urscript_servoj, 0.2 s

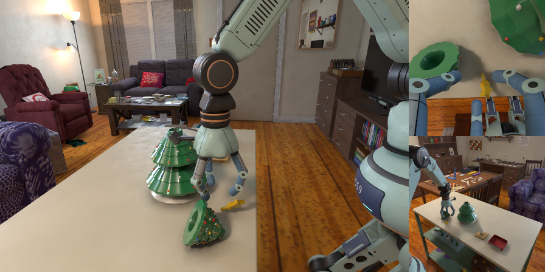R joints -20 28 105 -5 39 148, 440 163 880, 0 0 -100, -57 -82 0, 54, tips 0 -34 146, 30 17 146, -31 18 146. Torso joints 256. Base. Camera 385 638 1176, 15 -93 -34, -99 -15 -3
servoj([-0.3404, 0.4918, 1.8340, -0.0838, 0.6746, 2.5749])
rq_move(159)
set_thumb([0.000, -0.034, 0.146])
set_index([0.030, 0.017, 0.146])
set_middle([-0.031, 0.018, 0.146])
set_torso([0.256])
set_base([0.000, 0.000, 0.0000])

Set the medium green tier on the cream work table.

servoj([-0.3429, 0.4401, 1.8197, -0.0779, 0.7399, 2.5694])
rq_move(156)
set_thumb([0.000, -0.036, 0.147])
set_index([0.032, 0.018, 0.146])
